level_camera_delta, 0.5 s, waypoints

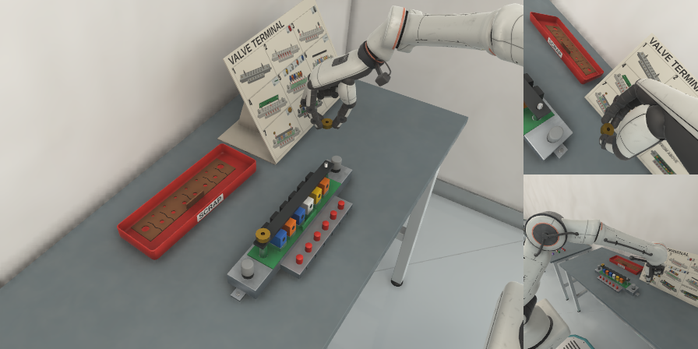R 154 764 989, 0 100 2, -96 0 30, 20, tips 21 44 176, 34 84 178, 9 87 178, -14 58 83, -30 58 75. Base. Camera 1695, -1 69 72, 100 1 0

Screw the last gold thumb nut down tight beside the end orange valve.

R494479424498417499485t502511497i498493498m500496498r499502496l500501498
